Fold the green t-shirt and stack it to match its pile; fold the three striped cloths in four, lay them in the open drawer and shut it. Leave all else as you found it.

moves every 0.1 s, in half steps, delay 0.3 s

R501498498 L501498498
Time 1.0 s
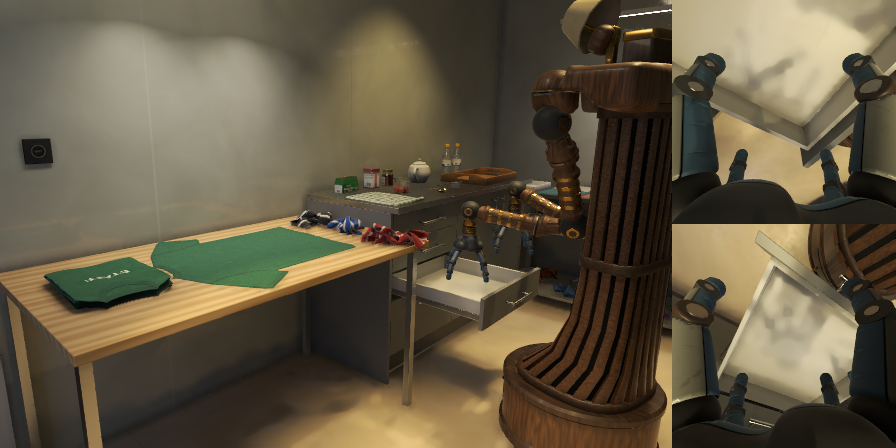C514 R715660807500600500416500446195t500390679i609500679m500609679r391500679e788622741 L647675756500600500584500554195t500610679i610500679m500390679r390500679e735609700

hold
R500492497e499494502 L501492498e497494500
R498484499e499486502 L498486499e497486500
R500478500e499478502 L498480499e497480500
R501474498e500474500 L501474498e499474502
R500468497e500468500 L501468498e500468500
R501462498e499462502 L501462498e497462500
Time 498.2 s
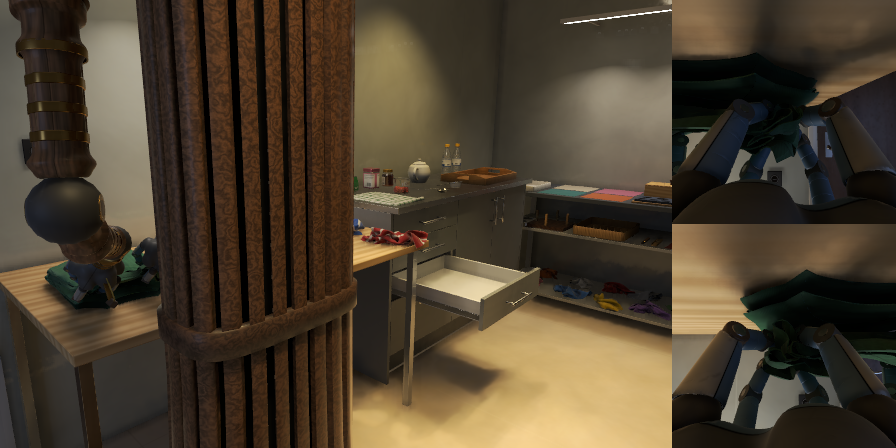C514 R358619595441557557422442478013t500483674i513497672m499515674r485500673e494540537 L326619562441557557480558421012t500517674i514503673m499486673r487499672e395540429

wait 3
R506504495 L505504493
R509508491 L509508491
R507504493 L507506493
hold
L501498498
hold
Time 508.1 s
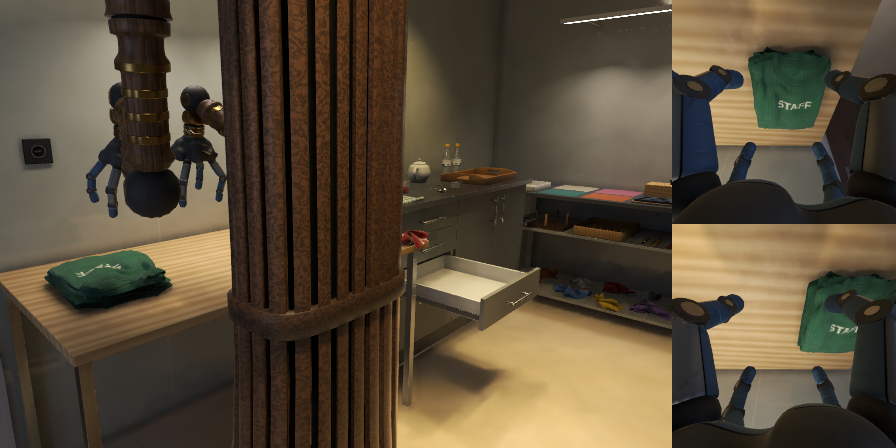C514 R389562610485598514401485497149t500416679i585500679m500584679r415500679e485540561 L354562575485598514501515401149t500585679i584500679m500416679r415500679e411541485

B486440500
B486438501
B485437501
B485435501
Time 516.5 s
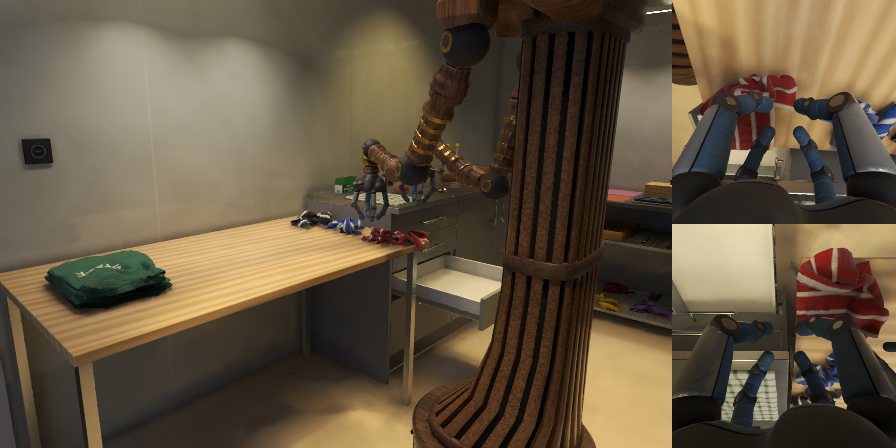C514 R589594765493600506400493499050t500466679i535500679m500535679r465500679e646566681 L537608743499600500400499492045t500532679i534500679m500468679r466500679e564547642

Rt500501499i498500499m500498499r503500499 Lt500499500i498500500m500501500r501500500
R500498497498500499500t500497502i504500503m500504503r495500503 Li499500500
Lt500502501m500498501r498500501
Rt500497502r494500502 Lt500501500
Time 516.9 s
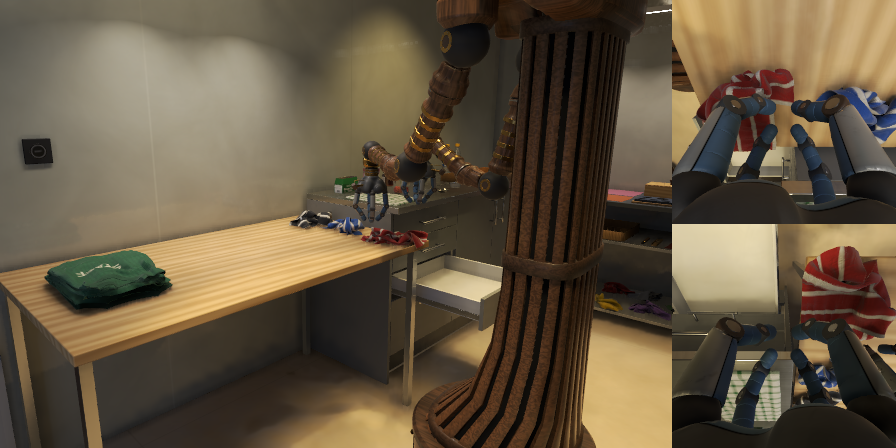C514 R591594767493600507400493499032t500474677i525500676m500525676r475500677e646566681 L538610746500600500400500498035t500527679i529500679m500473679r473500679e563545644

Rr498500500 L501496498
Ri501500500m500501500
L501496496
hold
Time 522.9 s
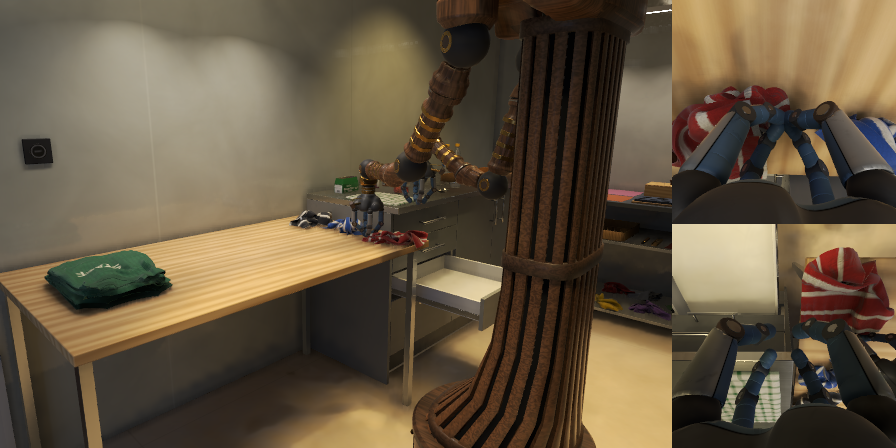C514 R591594767494600506400494499040t500470679i530500679m500530679r470500679e646566682 L534628745500600500400500491002t500510672i511502672m500489672r489502672e563545645

L491486491500488500500
L489484487500482500500t500505505
L484484481500474500500t500498502
L481484482500470500500t500495500
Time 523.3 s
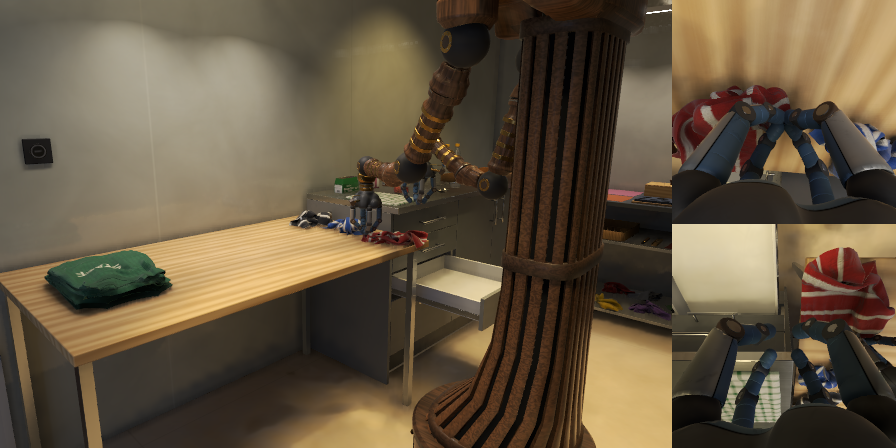C514 R591594767494600506400494499040t500470679i530500679m500530679r470500679e646566682 L532625743500600500402500483006t500512675i513501674m500486674r486501674e563546643

L488490486500480500500t500495500
Lt500494500
L500498497t500495500
L500498497500500500500t500495497i492500496m500508496r508500496
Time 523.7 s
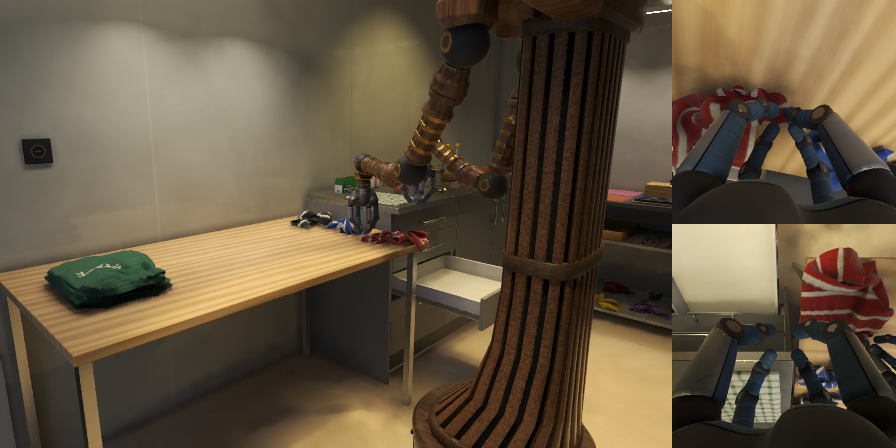C514 R591594767494600506400494499040t500470679i530500679m500530679r470500679e646566682 L529622740500600500407500464015t500512679i522500679m500477679r477500679e563547641

Lt500484488i474500485m500526485r526500485
Lt500499500i498500500m500502500r503500500
Li502501503m500497504r498500503
Li502501504m500496505r498501504
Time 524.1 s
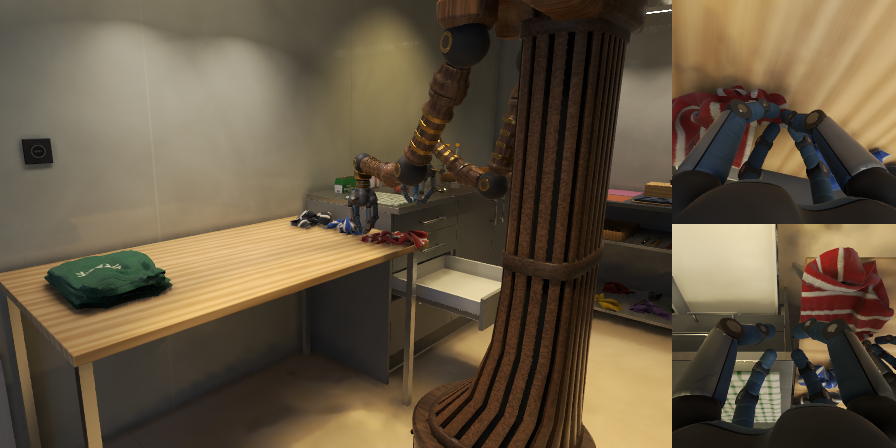C514 R591594767494600506400494499040t500470679i530500679m500530679r470500679e646566682 L529622740500600500407500463005t500505677i519500677m500481677r481500677e563547641

Li498500501m500501502r502500501
Li496500500m500504500r505500500
L501498498t500510500i498500500m500502500r502500500
L503494500500504500500t500513500i504500500m500495500r496500500
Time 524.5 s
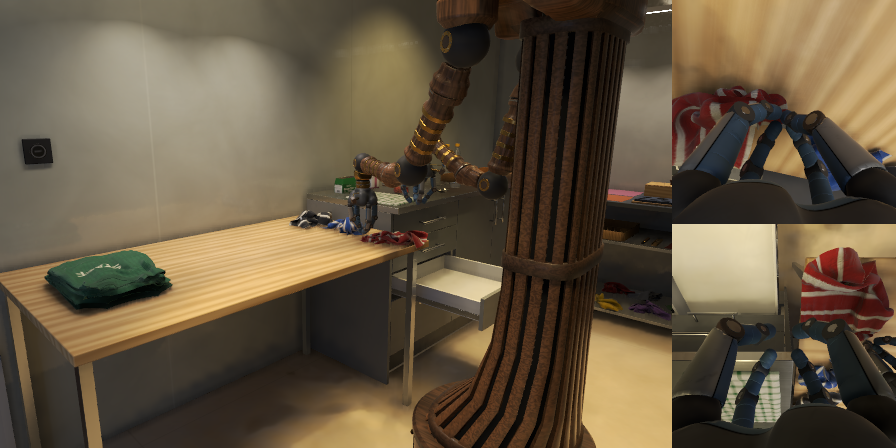C514 R591594767494600506400494499040t500470679i530500679m500530679r470500679e646566682 L529622740500600500407500463003t500506678i518500679m500482678r482500679e563548641

L507488500500508500500t500507500i498500499m500501500r502500499
L506488502500510500500t500507500i504500499m500496500r496500499
L506488502500508500500i502500500
L506488502500508500500t500508500i507500500m500492500r492500500
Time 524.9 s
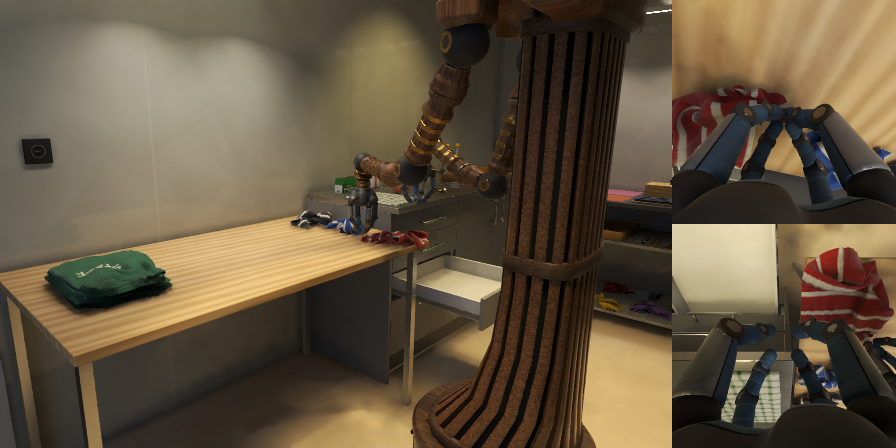C514 R591594767494600506400494499040t500470679i530500679m500530679r470500679e646566682 L529621740500600500406500465012t500515678i517500679m500483679r483500679e563547641

L506488502500510500500t500503500i503500500m500496500r497500500
L504488501500510500500t500505500i506500500m500494500r494500500
L506488502500510500500r497500500
L506488502500512500500t500507500i507500500m500493500r493500500
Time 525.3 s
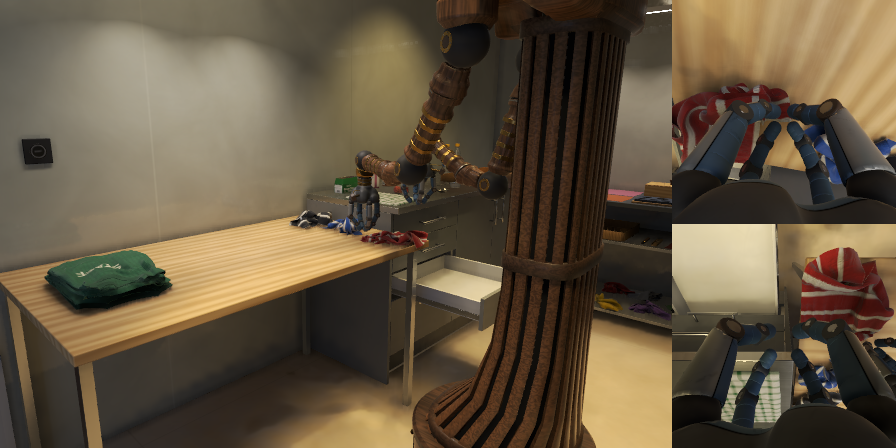C514 R591594767494600506400494499040t500470679i530500679m500530679r470500679e646566681 L531619741500600500404500472023t500522678i521500678m500479679r479500678e563547641

L508488503500516500500t500503501i504500501m500496501r496500501
L509490501501520498500t500507501i508500501m500492501r492500501
L507490500501520498500t500503500i504500500m500496500r496500500
L506490502500518500500t500508500i508500500m500492500r492500500
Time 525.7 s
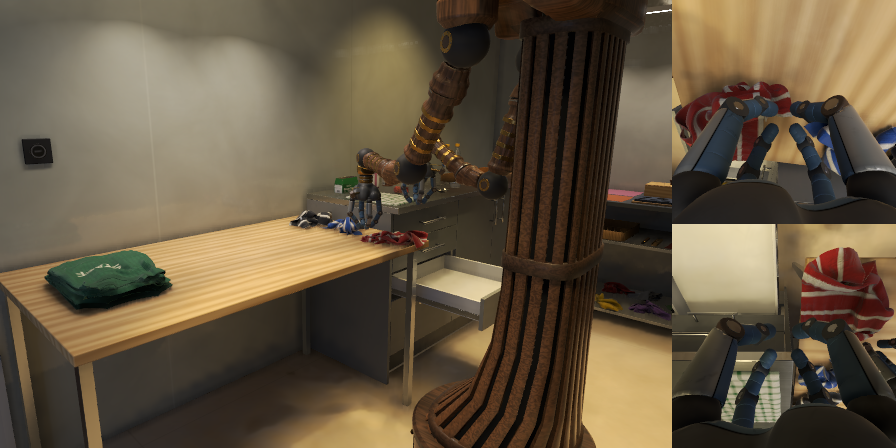C514 R591594767494600506400494499040t500470679i530500679m500530679r470500679e646566682 L532617742500600500402500481034t500527678i526500678m500473678r474500678e563546642

L506490502500518500500r494500500
L504494501
hold
hold
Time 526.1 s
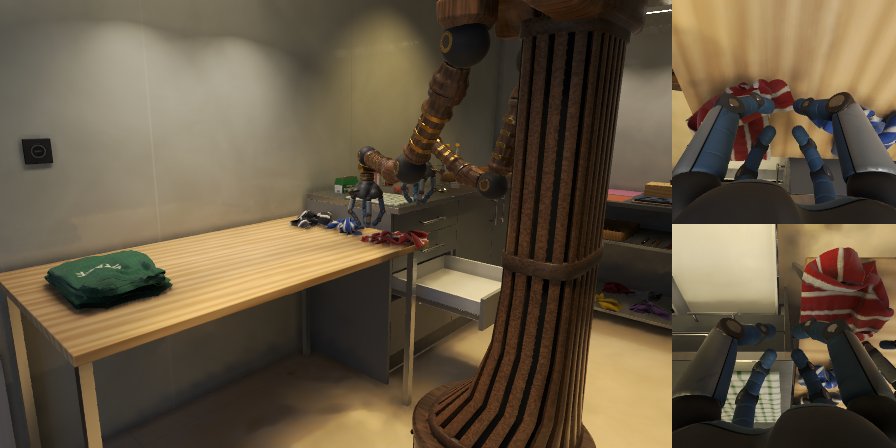C514 R591594767494600506400494499040t500470679i530500679m500530679r470500679e646566681 L533615743500600500400500496047t500534679i533500679m500467679r467500679e562546643

L501498496500498500500
L498502496500488500500
L495506497502476501500
L495508497502472501500
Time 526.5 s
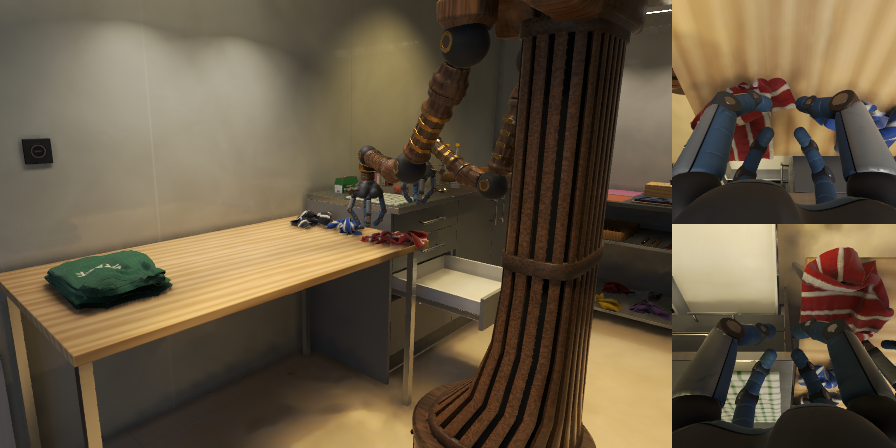C514 R591594767494600506400494499040t500470679i530500679m500530679r470500679e646566681 L534614744500600500400500498053t500536679i536500679m500464679r463500679e562546643

L496508495500472500500
L496508495500472500500
L495508497500472500500
L496508495500472500500
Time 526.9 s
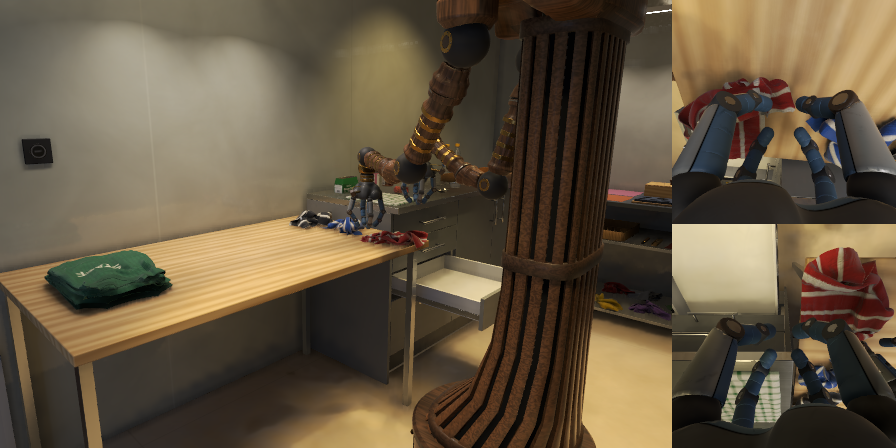C514 R591594767494600506400494499040t500470679i530500679m500530679r470500679e646566681 L533616743500600500402500481053t500536679i536500679m500464679r463500679e563546643

L495506497500470500500
L495508497500470500500
L495508497502472501500
L496506495502472501500
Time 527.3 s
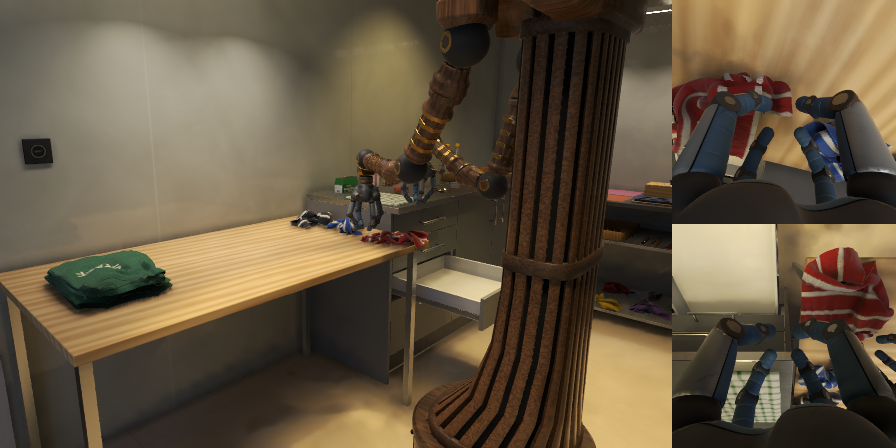C514 R591594767494600506400494499040t500470679i530500679m500530679r470500679e646566681 L532618743500600500409500459053t500536679i536500679m500464679r463500679e563546643

L496506495500472500500
L495508497500472500500
L497508498500474500500
L498510496500484500500
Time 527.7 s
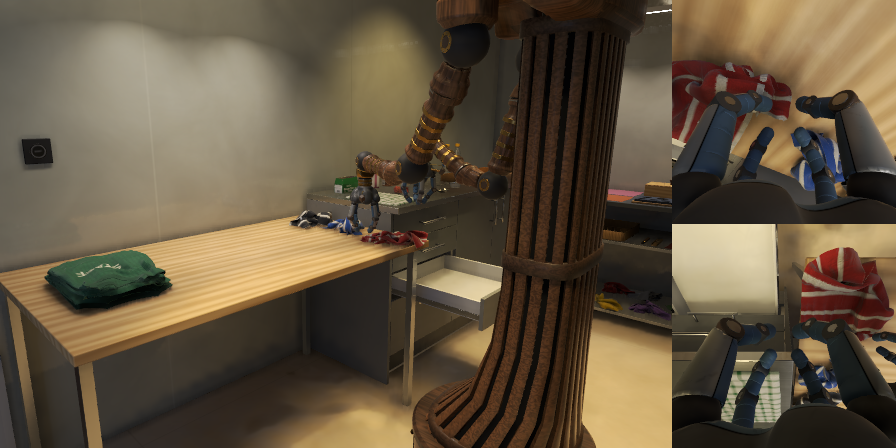C514 R591594767494600506400494499040t500470679i530500679m500530679r470500679e646566681 L531620743500600500420500440053t500536679i536500679m500464679r463500679e564546643

L500514497
L500516497
L500514497
L501514496
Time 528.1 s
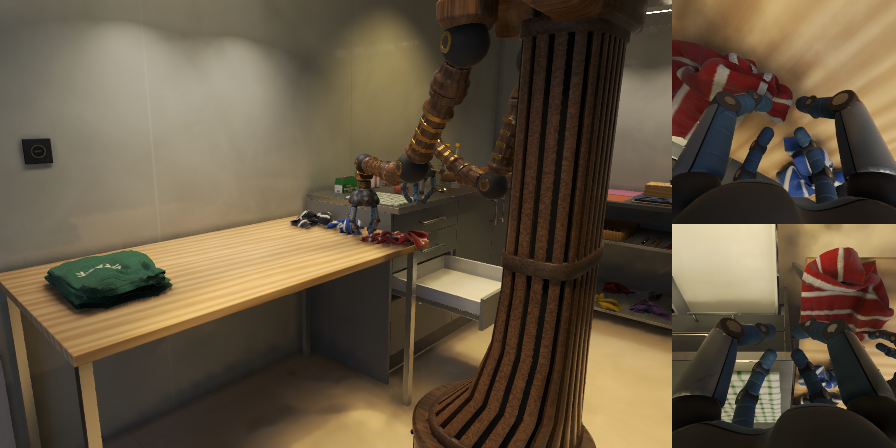C514 R591594767494600506400494499040t500470679i530500679m500530679r470500679e646566681 L530623743500600500431500428053t500536679i536500679m500464679r463500679e564546644

L501514496
L500516497
L500514497
L501508498
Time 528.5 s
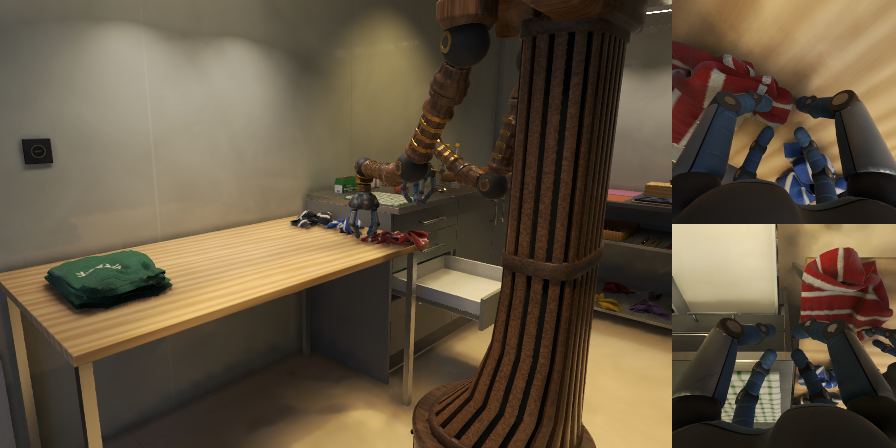C514 R591594767494600506400494499040t500470679i530500679m500530679r470500679e646566681 L530627743500600500430500428053t500536679i536500679m500464679r463500679e564545644

hold
L500502497
Li501499501
hold
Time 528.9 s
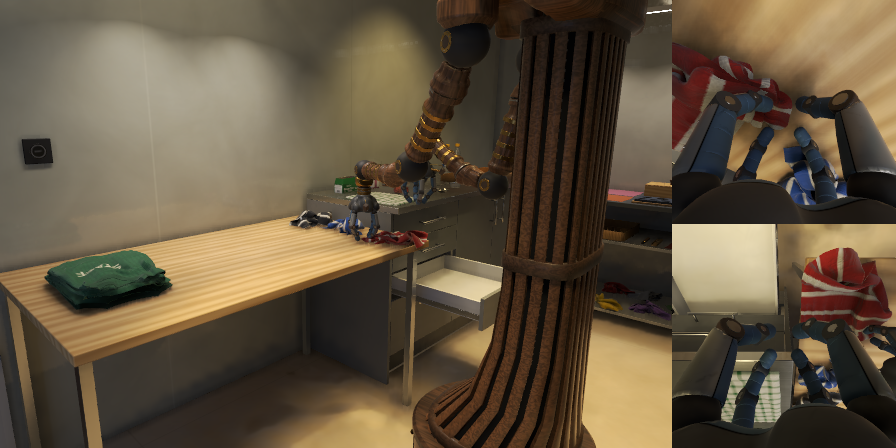C514 R591594767494600506400494499040t500470679i530500679m500530679r470500679e646566681 L530629743500600499430500428053t500536679i536501678m500464679r463500679e564545645

Li501499501
L500504497
Li501498502
hold
Li502498502
L500506497
hold
Lt500499499i500499500m500502499r501500499
L503506495t500493497i491500496m500510496r509500496
Lt500497500i498500500m500503500r502500500
L503504495t500497501i498500501m500503501r503500501
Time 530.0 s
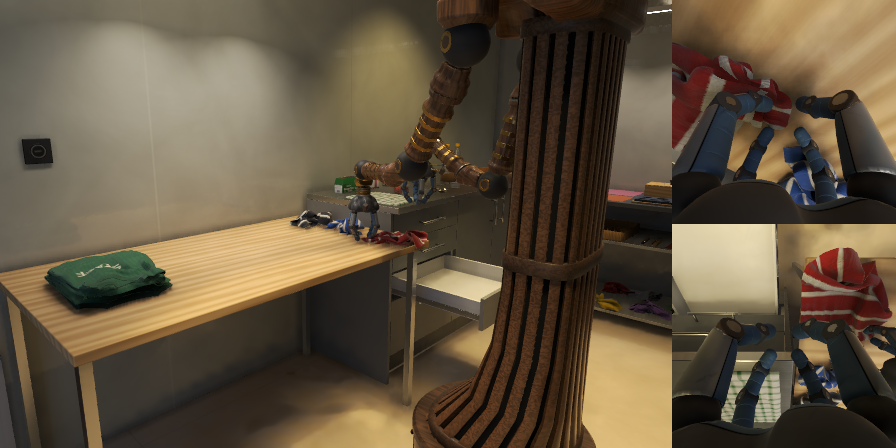C514 R591594767494600506400494499040t500470679i530500679m500530679r470500679e646566682 L530629743501600499430500428053t500536679i536500679m500464679r463500679e564544645

L502500494t500498502i496500503m500501502r505500502
L503502492t500496500i500499502m500504500r503500500
L505504493t500495500i495500502m500505500r505500500
L505504493t500494500i497500501m500505500r505500500
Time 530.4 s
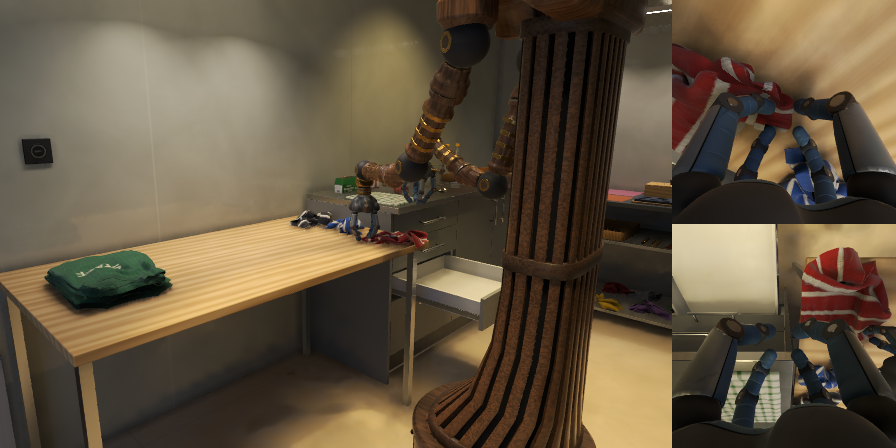C514 R591594767494600506400494499040t500470679i530500679m500530679r470500679e646566682 L531629742500600499430500428044t500532679i530501677m500468679r467500678e564545645

Li493499501m500505500r509500500
L502504494t500495500i497499501m500505500r505500500
L502504494t500495500i497499501m500505500r505500500
Lt500494500i497500501m500505500r505500500
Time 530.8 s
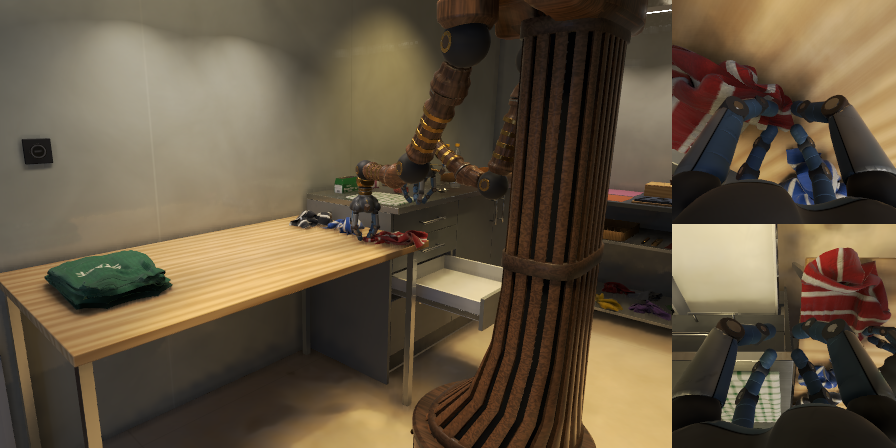C514 R591594767494600506400494499040t500470679i530500679m500530679r470500679e646566682 L531629742500600499430500428033t500526679i525501678m500473679r473500679e565546644

Lt500495500m500505500r505500500
Lt500495500i502500501m500506500r505500500
Lt500489494i486500493m500517491r516500491
Lt500479487i471499482m500531480r530500480
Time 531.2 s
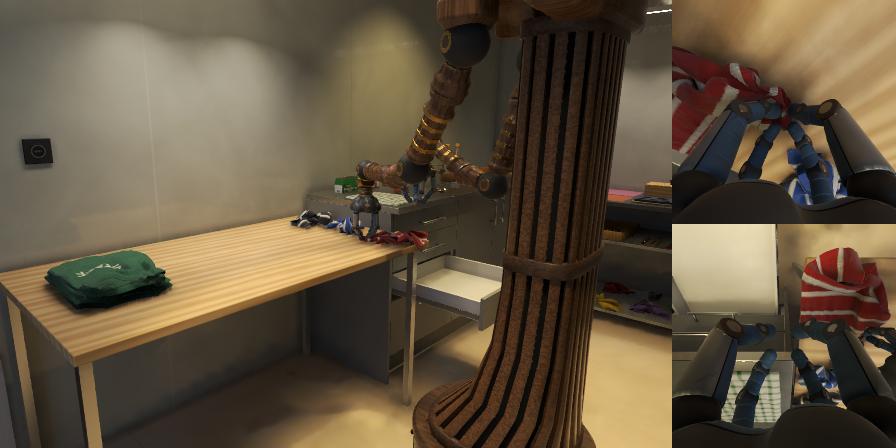C514 R591594767494600506400494499040t500470679i530500679m500530679r470500679e646566682 L532629741500600500430500428022t500520679i520500678m500479679r480500679e565546643

L499504494t500475483i464499475m500536473r536499473
Lt500475482i463499472m501538470r534498472
Lt500475482i462500471m501539469r535498471
Lt500475481i462500470m501539468
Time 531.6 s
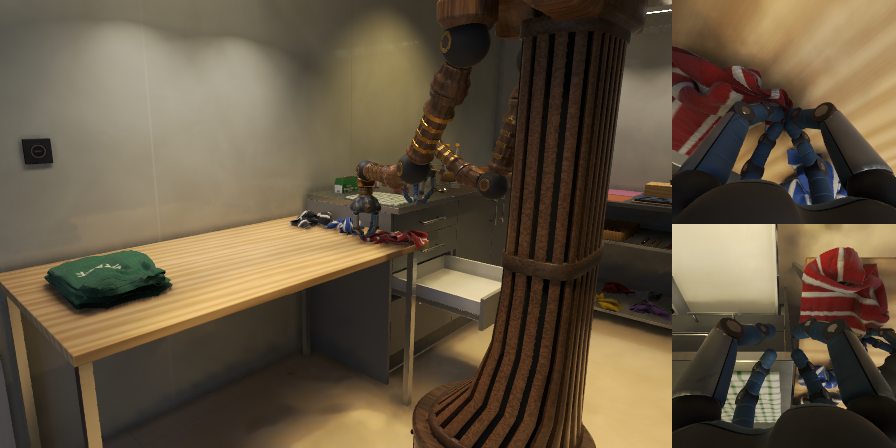C514 R591594767494600506400494499040t500470679i530500679m500530679r470500679e646566682 L532629741500600500430500428007t500512676i515500676m499486677r489502675e565546643

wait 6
L499496494
L495490494500498500500
L493486495500496500500
L495484497
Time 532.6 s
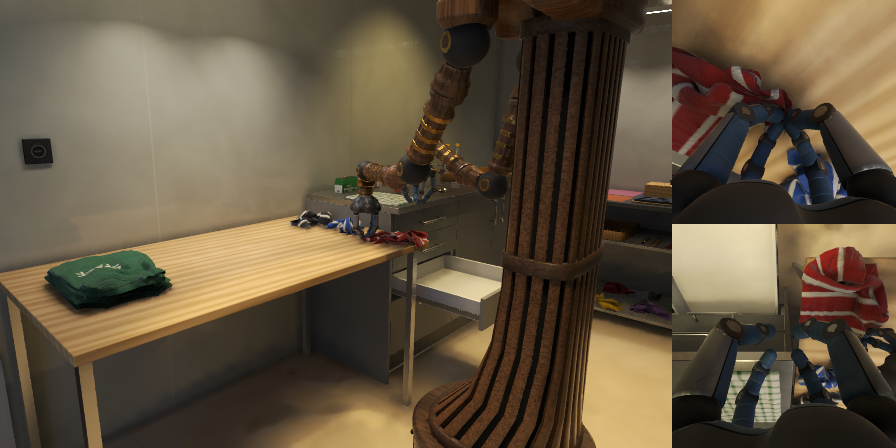C514 R591594767494600506400494499040t500470679i530500679m500530679r470500679e646566682 L532630741500600500430500428005t500511676i514500675m500487676r490503675e565547643

L496484495500498500500
L495486494500496500500
L490484490500490500500
L486484488500484500500
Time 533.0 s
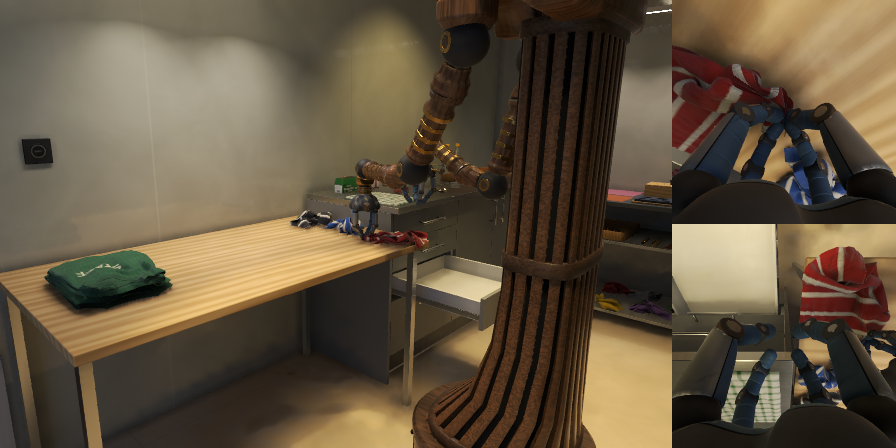C514 R591594767494600506400494499040t500470679i530500679m500530679r470500679e646566682 L531627741500600500432500427004t500511676i514499675m500487676r490503675e565547642

L485484487500480500500
L485484487500480500500
L485484487500482500500
L486484488500482500500
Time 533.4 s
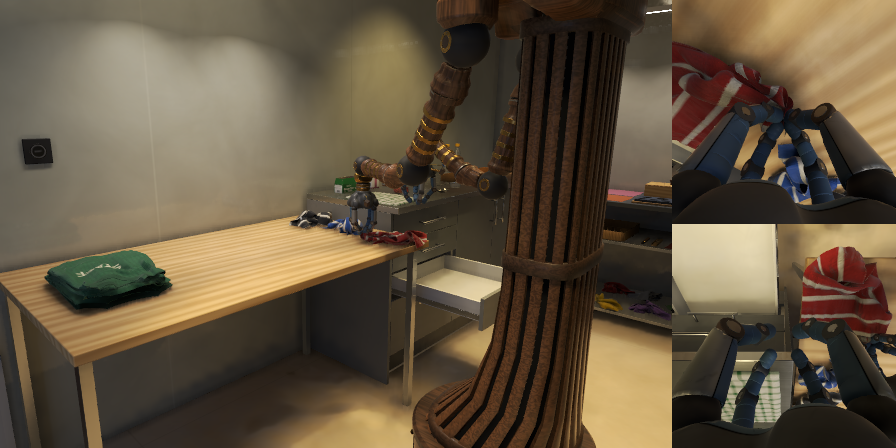C514 R591594767494600506400494499040t500470679i530500679m500530679r470500679e646566682 L528624739500600500437500422004t500511676i514499675m500487676r490503675e565548641

L491490491500488500500
hold
hold
hold
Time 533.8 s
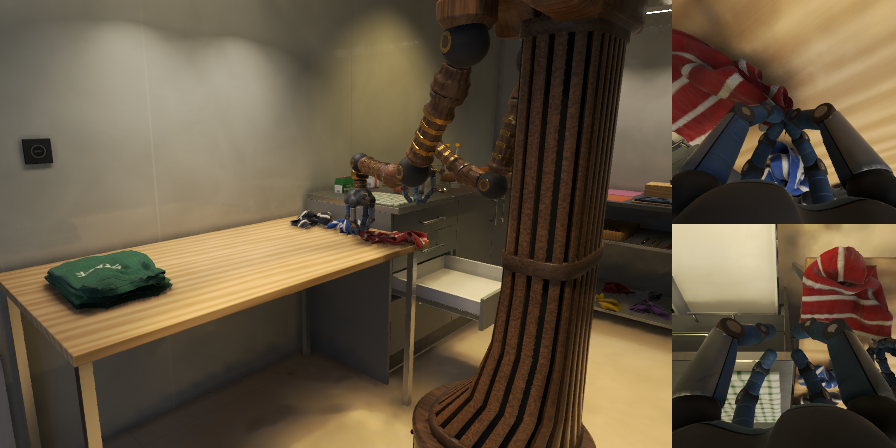C514 R591594767494600506400494499040t500470679i530500679m500530679r470500679e646566682 L525621737500600500450500413004t500511676i514499675m500487676r490503675e564549640

R490504493t500499500i501500500m500501500r499500500 L494498488500494500500
R480512491498500499500 L485498480500488500500
R476514488 L483500476500486500500
R475514487500500497500t500499500i502500500m500502500r498500500 L483500476500484500500
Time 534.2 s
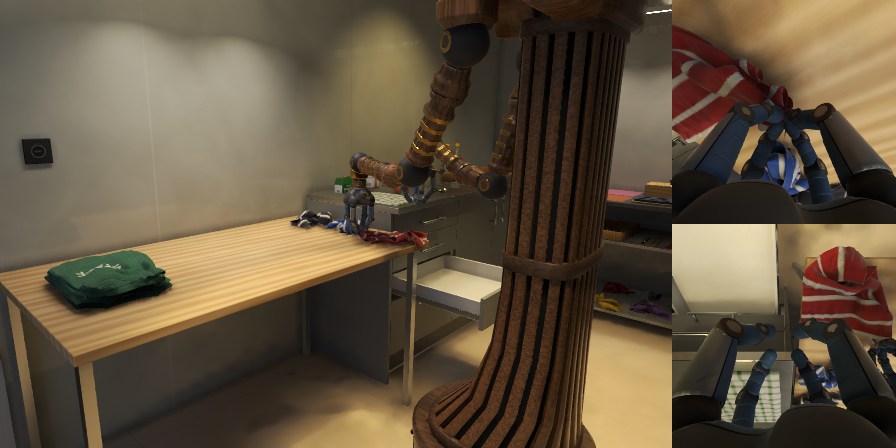C514 R590595767494600506400494499040t500470679i530500679m500530679r470500679e646566682 L524621737500600500452500412004t500511676i514499675m500487676r490503675e564549640

R476514488500500497500t500499500m500501500 L485500477500484500500e505504493
R478514489498500499500t500498500m500502500r498500500 L483500478500486500500
R478514489498500499500 L485500477500486500500
R476514488498500499500i501500500r499500500 L485500477500486500500
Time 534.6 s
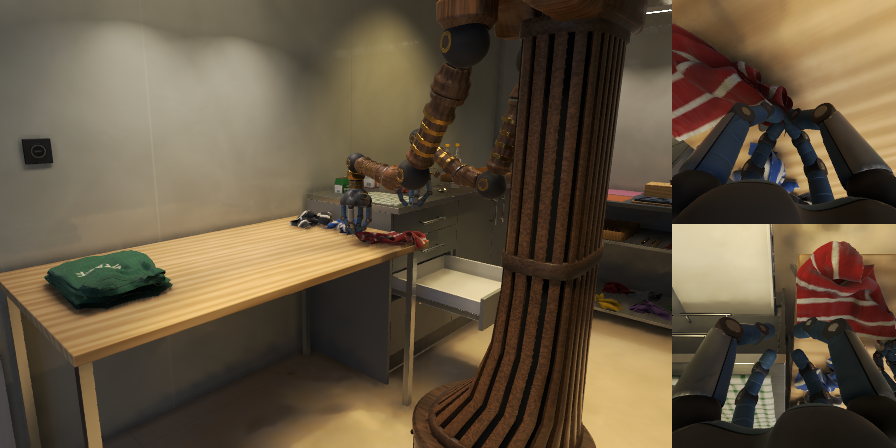C514 R585598765496600505400496499042t500469679i531500679m500531679r469500679e644566681 L521621732500600500462500407004t500511676i514499675m500487676r490503675e564550637

R476514488498500499500m500501500 L485500477500484500500
R478514489498500499500t500499500i502500500m500501500r499500500 L483500478500484500500
R478514489m500501500r499500500 L483500478500486500500
R476512488498500499500t500498500m500502500r498500500 L483500478500486500500
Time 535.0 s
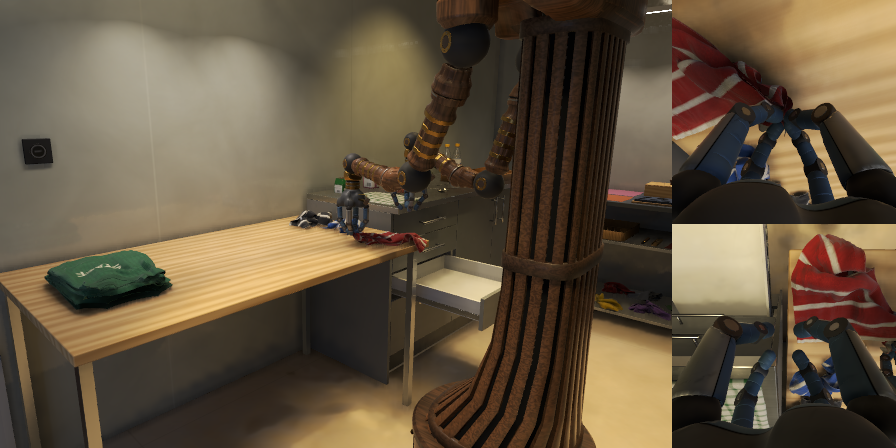C514 R580602763497600503400497499045t500467679i532500679m500533679r467500679e642565681 L517621727500600500473500404004t500511676i514499675m500487676r490503675e565552634

R476514488i501500500 L483500476500486500500
R478514489498500499500i501500500 L483500476500486500500
R478514489r499500500 L485500477500484500500
R478512489498500499500t500499500i502500500m500501500r499500500 L485500480500484500500
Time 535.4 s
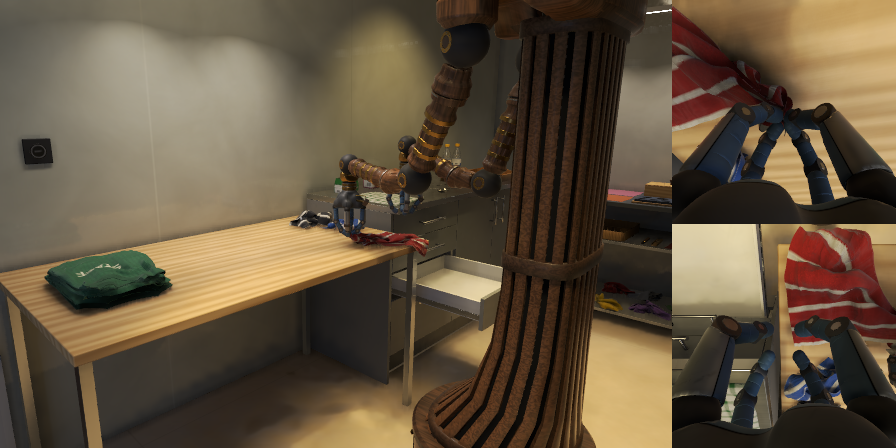C514 R575605761498600501400498499048t500466679i534500679m500534679r466500679e639564682 L513622723500600500484500401004t500511676i514499675m500487676r490503675e565553632

R478514489i501500500r499500500 L485500480499486502500r535497471
R478512489498500499500 L485498480499486502500
R487506494 L492498487
hold
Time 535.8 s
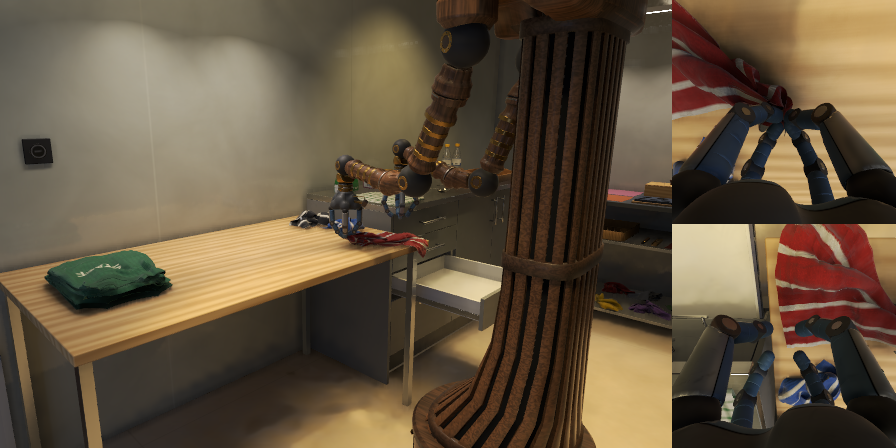C514 R570609759499600500400499499050t500465679i535500679m500535679r465500679e637564682 L510622718500600500496500400004t500511676i514499675m500487676r490503675e565555629

R502500497 L502500497500500500500
L502498497
hold
hold
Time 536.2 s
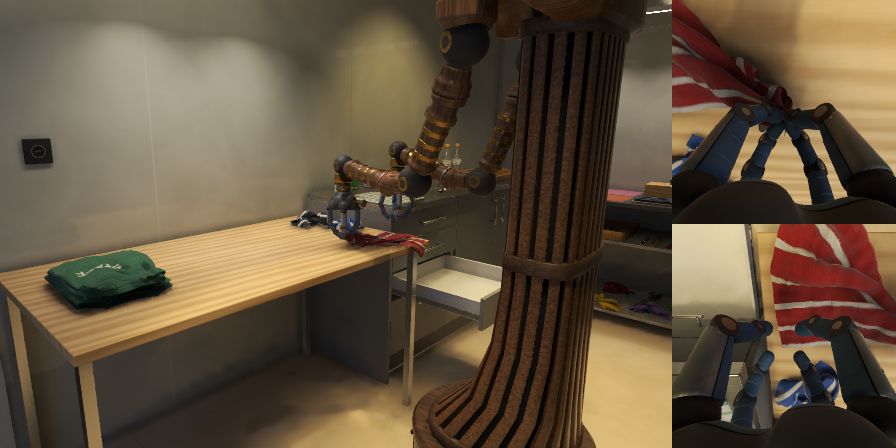C514 R567610758500600499400500499051t500465679i535500679m500535679r465500679e635563682 L508622716500600500501500400004t500511676i514499675m500487676r490503675e565555628

R501496498
R502496497
hold
hold
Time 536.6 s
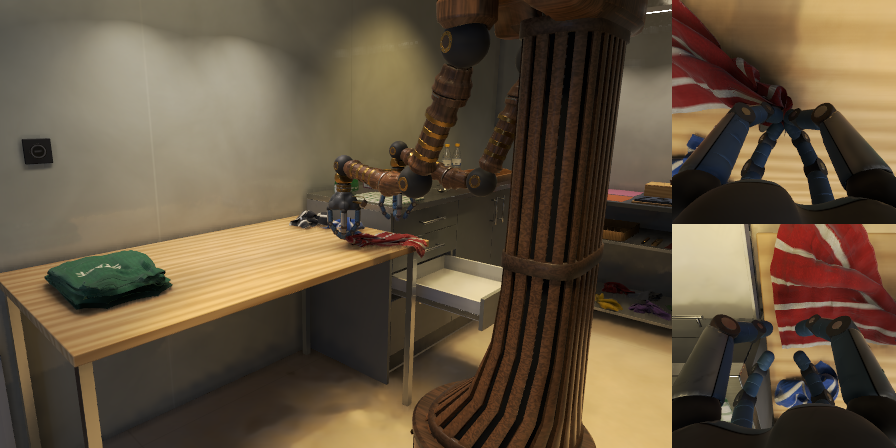C514 R567611758500600499400500499051t500465679i535500679m500535679r465500679e635563682 L508622716500600500501500400004t500511676i514499675m500487676r490503675e565556628

hold
R490510500 L503498500
R479522502 L506498502
R476526503 L506500502
R478524504 L506500502
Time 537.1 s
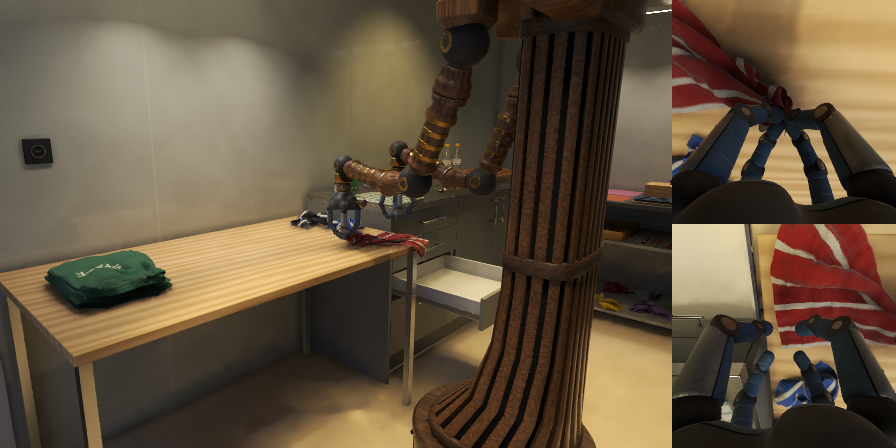C514 R568610758500600499400500499051t500465679i535500679m500535679r465500679e635563682 L508622716500600500501500400004t500511676i514499675m500487676r490503675e565556628

R478524504 L506498502
R478526504 L509496501
R478526504 L509498501
R479524502 L506500502
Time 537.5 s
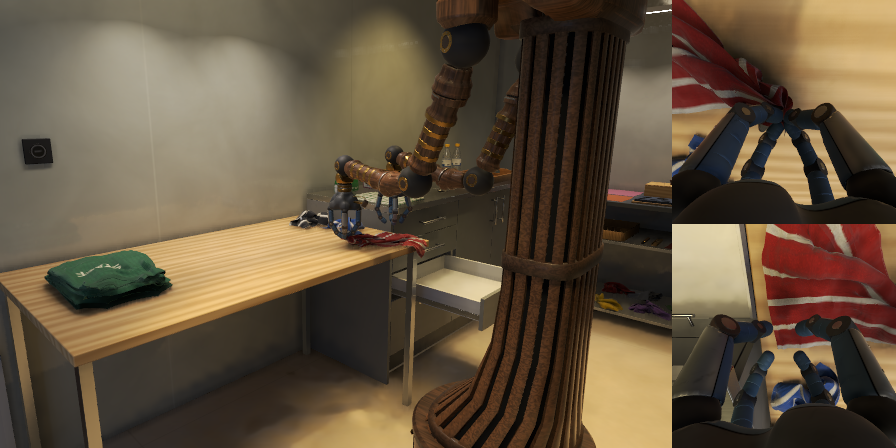C514 R563616759500600499400500499051t500465679i535500679m500535679r465500679e632562683 L509622717500600500501500400004t500511676i514499675m500487676r490503675e565555628

R487520501 L506498502
R496518499 L506498502
R501516498 L507498500
R504516498 L507498500
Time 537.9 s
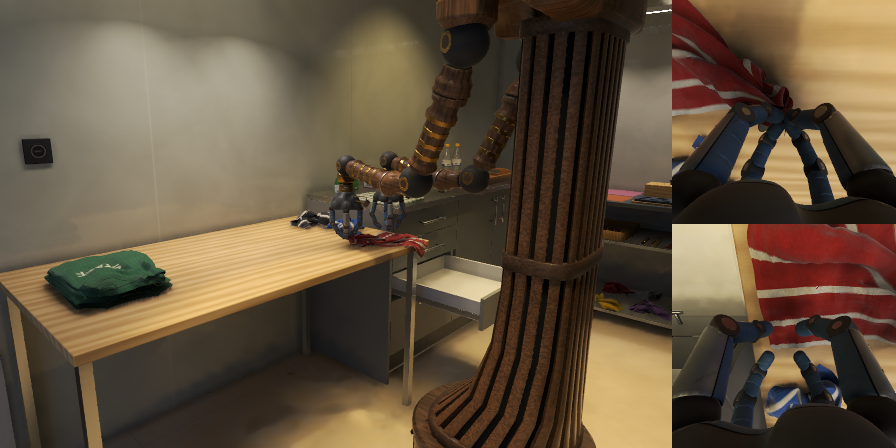C514 R557622760500600499400500499051t500465679i535500679m500535679r465500679e629560685 L511622718500600500501500400004t500511676i514499675m500487676r490503675e565555628

R501516498 L506498502
R501514498 L504498501
R501508498 L503498500
hold
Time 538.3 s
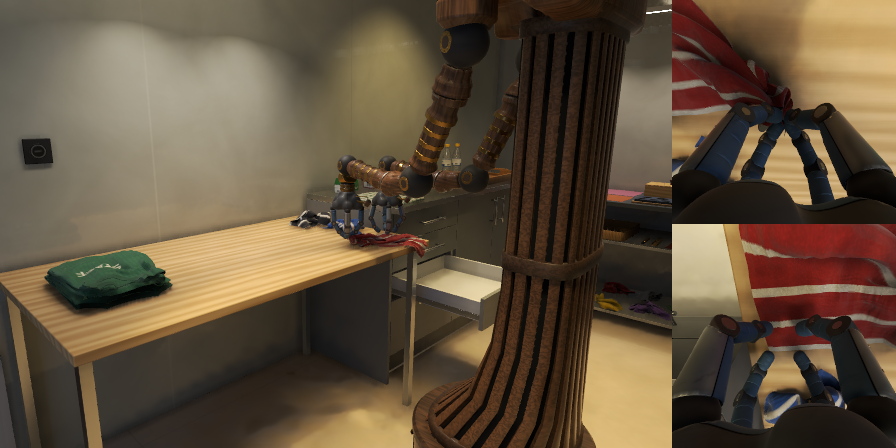C514 R557627760500600499400500499051t500465679i535500679m500535679r465500679e629561685 L512622718500600500501500400004t500511676i514499675m500487676r490503675e566555629

hold
hold
R501502498
R501506498
